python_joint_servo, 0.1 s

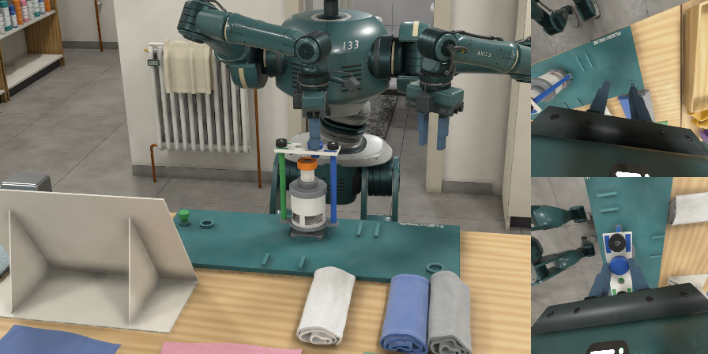R joints 120 9 -105 87 -60 83 155, 427 22 244, 0 0 -100, 99 13 0, 32. L joints 103 56 -82 102 102 -106 -163, 439 274 257, 0 0 -100, 52 85 0, 34. Torso joints 414. Base. Camera 2061 303 886, -89 -22 -40, -22 98 -4
right.servo_j([2.090, 0.157, -1.830, 1.521, -1.045, 1.446, 2.706])
right.gripper.move(0.032)
left.servo_j([1.800, 0.977, -1.433, 1.780, 1.774, -1.859, -2.851])
left.gripper.move(0.034)
torso.move(0.414)
base.move(0.000, 0.000, 0.000)

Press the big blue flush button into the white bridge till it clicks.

right.servo_j([2.090, 0.159, -1.831, 1.524, -1.046, 1.445, 2.707])
right.gripper.move(0.044)
left.servo_j([1.800, 0.978, -1.433, 1.781, 1.775, -1.859, -2.850])
